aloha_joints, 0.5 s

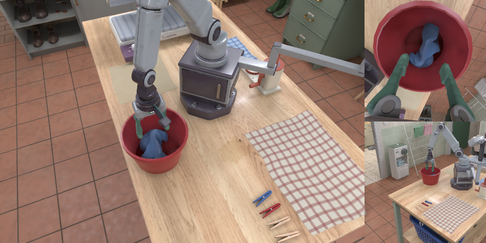R joints 14 32 128 1 19 -58, 327 -79 151, 0 0 -100, 70 -72 0, 72. Camera 750 209 804, -58 -25 -78, -38 92 -2
[0.239, 0.567, 2.240, 0.009, 0.332, -1.017, 0.72]

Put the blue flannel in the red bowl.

[0.236, 0.304, 2.157, -0.004, 0.683, -1.003, 1.00]
